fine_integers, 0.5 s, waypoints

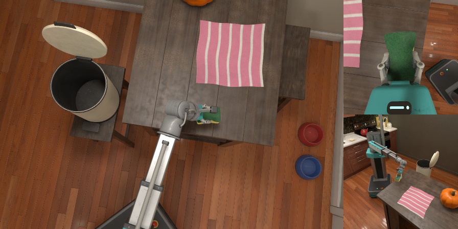R 758 367 94, 54 -37 -76, -56 -83 1, 43. Camera 536 304 1203, 9 13 -99, 81 -59 0
75839,36684,9418,26387,-8120,9759,4268

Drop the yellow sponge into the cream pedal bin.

68636,46249,9832,28159,-3433,11029,4083
